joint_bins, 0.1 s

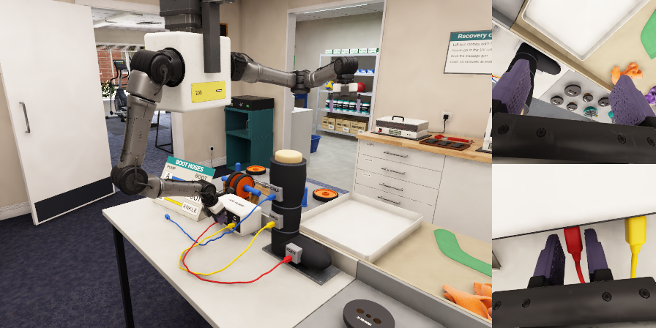R joints -8 20 -72 95 -2 -48 0, 105 24 861, 12 40 -91, 96 -28 1, 27. L joints 62 61 -52 105 80 -100 142, 509 371 1334, 8 -5 -100, 97 24 7, 94. Torso joints 724. Base. Camera 890 -985 1517, -52 80 -30, 84 54 0

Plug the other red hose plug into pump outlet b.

127 130 128 131 128 126 128 77 128 128 128 128 128 128 128 255 128 128 128 128
